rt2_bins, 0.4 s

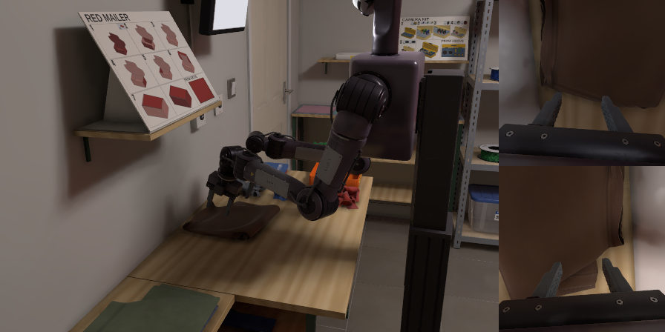R 566 -116 879, 33 3 -94, 94 -4 33, 61. L 570 54 879, 32 -5 -95, -95 0 -32, 60. Base. Camera -115 1338 1512, 38 -87 -32, -92 -39 -2

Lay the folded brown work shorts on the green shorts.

0 69 108 120 124 148 129 100 73 121 119 134 147 127 106 128 128 128
